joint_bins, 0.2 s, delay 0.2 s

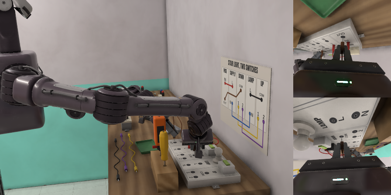R joints 78 42 -88 53 -52 32 41, 677 -237 71, 28 64 -71, -91 40 0, 10. L joints 44 0 -26 63 -50 -47 33, 676 -69 74, 46 -50 -74, 74 67 1, 11. Torso joints 692. Base. Camera 107 -1181 546, 36 90 -23, 92 -38 -5

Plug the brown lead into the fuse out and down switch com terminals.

128 128 128 128 128 128 128 0 128 128 128 128 128 128 128 0 128 128 128 128
